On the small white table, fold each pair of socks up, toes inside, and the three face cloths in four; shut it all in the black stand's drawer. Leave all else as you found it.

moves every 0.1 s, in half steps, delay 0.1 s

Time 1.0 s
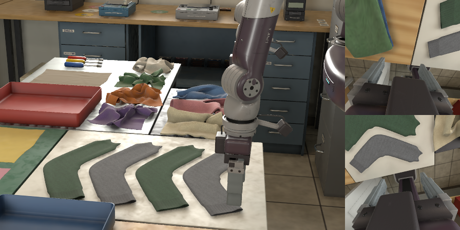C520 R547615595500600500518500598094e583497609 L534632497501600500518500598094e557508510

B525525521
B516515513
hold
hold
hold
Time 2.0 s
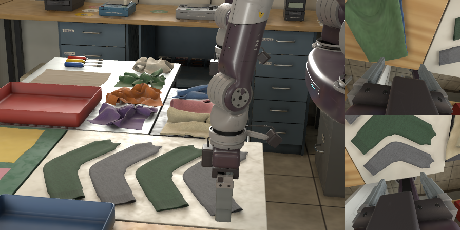C520 R536615583500600500513500599094e568497596 L528632485501600500513500599094e549509496

R485506516500506500496 L484498525500496500496
R464514529500510500492 L462502545500492500492
R454520536500512500500 L448504556500490500500
R454518536500514500495 L448502556500490500495
R456516535499514502500 L453502555499492502500
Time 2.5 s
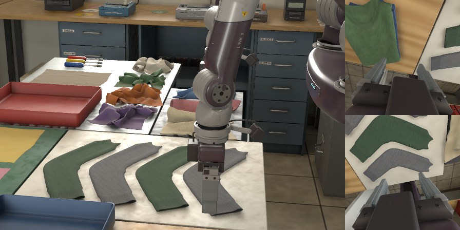C520 R529618589500600500519500598081e563500599 L520632493501600500507500600081e545510501

R459516534499512502496 L454502555501492502496
R459516534499512502500 L453500555501490502500
R456518535502514501496 L450502556502490501496
R456518537502514501500 L450502556500490500500
R456518537499512502496 L450502556500490500496
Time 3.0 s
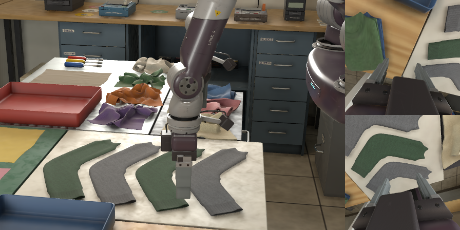C520 R517623597500600500531500595073e555507604 L507634507501600500498500600073e539513512

R456518535499512502500 L453502555502490501500
R457518533501512502496 L453502555501492502496
R457518533502514501500 L453502555501492502500
R457518533500514500496 L453502553501490502496
R456518535499514502500 L453502553502490501500
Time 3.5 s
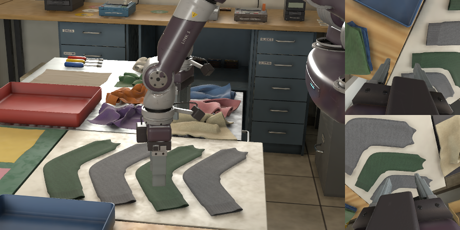C520 R505628606500600500542500591061e548515609 L493635521500600500490500599061e534519521

R458518536499512502495 L453502555500490500495
R457516533499512502500 L453502555500490500500
R457516533502512501496 L451502554501490502496
R457516533502512501500 L453502553501492502500
R457518533499512502496 L453504553501492502496
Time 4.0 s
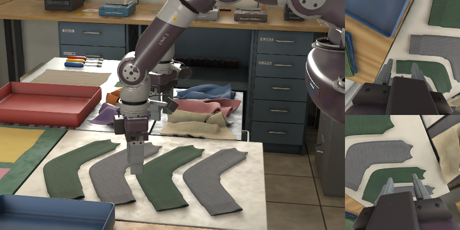C520 R493633615500600500552500585052e542525615 L480636535500600500481500598052e529528530

R457518533499514502500 L453504553499490502500
R459516532501512502500 L456502550500490500500
R475510520501508502500 L472500531
hold
L502498499501500502500
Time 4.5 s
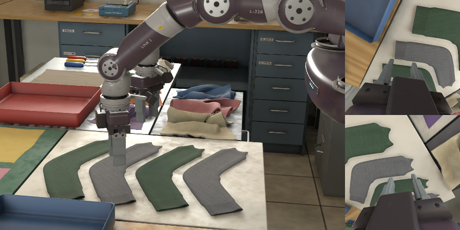C520 R483637623500600500560500580048e538535619 L469637546501600499474501597048e526539537

R504496499
hold
hold
hold
R502502499 L502502501
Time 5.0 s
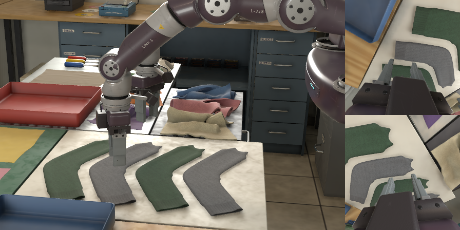C520 R483637623500600500560500580048e538535619 L470637546500600500474500597048e526539536

R502514499e498522499 L502512499e498520499
R502530499e498538501 L502530499e498536499
R502544501e496550501 L502546501e498550499
R500544500e496550501 L502544501e498548501
R502540501e498546501 L504540501e500544500
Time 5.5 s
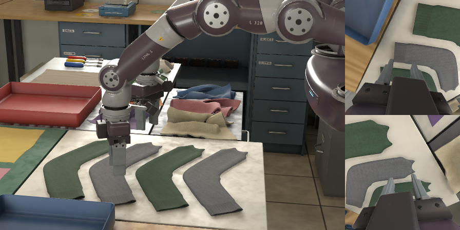C520 R483644622500600500560500580048e537541619 L469644546500600500474500597048e526545536

R502536501500500500500e498542501 L502536499e501544498
R504534499e498542501 L502534499e500542500
R504534499e498542499 L502532499e498540499
R502532501e500540500 L504532501e500538500
R502524501e500534500 L502524501e500534500
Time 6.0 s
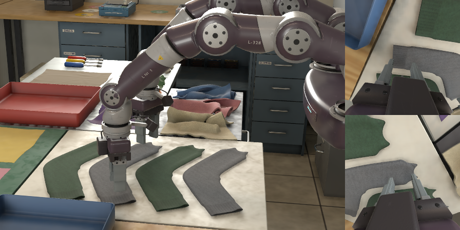C520 R483655622500600500560500580048e537552619 L470654546500600500474500597048e526555536

Re500520500 Le500520500
hold
hold
hold
hold
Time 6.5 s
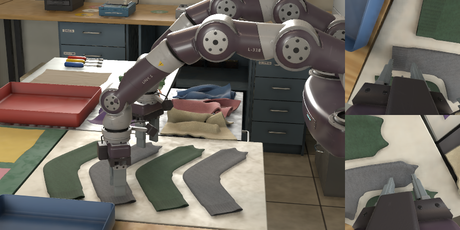C520 R484657622500600500560500580048e537555619 L470656546500600500474500597048e526559536

R500508500 L502508501
R498518499 L501518502
R498520499 L501522502
R498518501 L501520502
R499514502 L502516501
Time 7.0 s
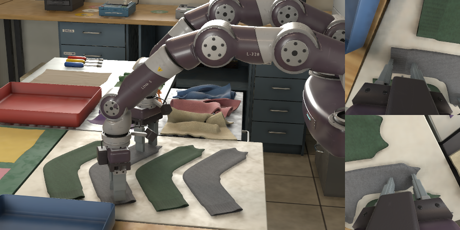C520 R483660622500600500560500580048e537558619 L469660547500600500474500597048e525562537

R502512501 L504512501
R504514499 L502510501
R504518501 L502512501
R504520501 L502512501
R504522499 L502514501
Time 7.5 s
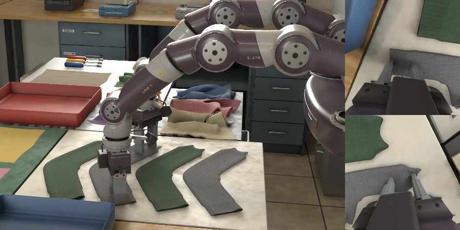C520 R482661623499600500560501580048e536561620 L469662547499600500474500597048e525565537

hold
hold
R502514499501500498496 L501510502502500499495
R501508496 L501508502
R501506496 L501506502
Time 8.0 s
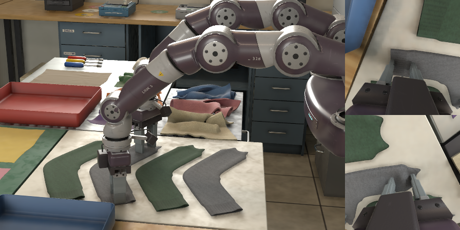C520 R482661622499600500560501580044e536561619 L469662547500600500474500597043e525565537

hold
R504506499
hold
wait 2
R502506499501500498495 L503508503500500500496
R501506496501500498490 L503508505500500500490
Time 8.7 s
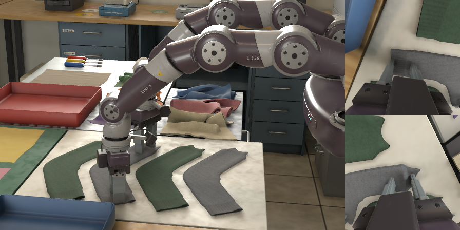C520 R482661622499600500560501580044e536561619 L469662547500600500474500597043e525565537

R502506494 L503506505
R502506494500500500496 L503506505502500501497
R502506494 L500506506
R502506494501500498496 L500506506500500500495
R500506494 L502508507
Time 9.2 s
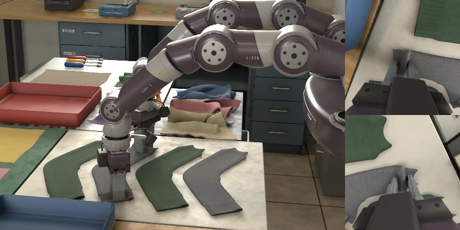C520 R481661621499600500560501580030e536561619 L469662548499600500474500597030e525565538

R500506494500500500495 L503506505502500501495
R500506494 L503506505
R501506496501500498496 L500508506501500498495
R499506496 L500506506
R499506496500500500495 L502506507500500500496
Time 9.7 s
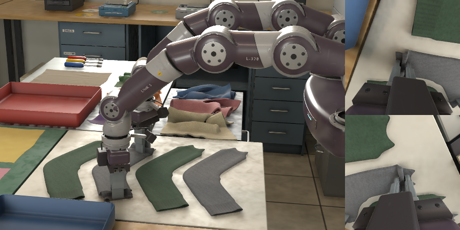C520 R480661620500600500560500580016e536562618 L468662550500600500474500597016e525566539

R500506494 L502506507
R502506494500500500494 L502506507502500501494
R501506496499500498494 L503506503502500501494
hold
R502506499500500500500
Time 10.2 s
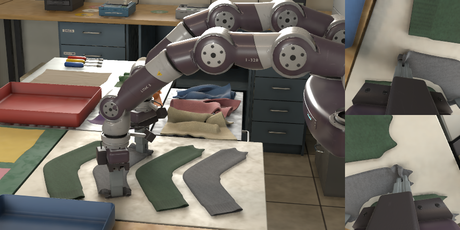C520 R480661619500600500560500580004e536563617 L468662551499600500474500597004e525566539

hold
hold
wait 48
R502494501 L500494500
R498480499 L498478501
R496470501 L498466501
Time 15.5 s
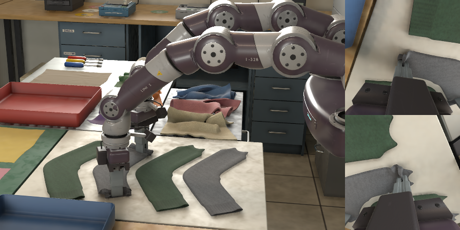C520 R480661619500600500560500580004e536563617 L468662551499600500474500597004e525566539

R500464500 L500460500
R502464501 L502460501
R502464501 L500462500
R500464500 L502464501
R502464501 L502462499
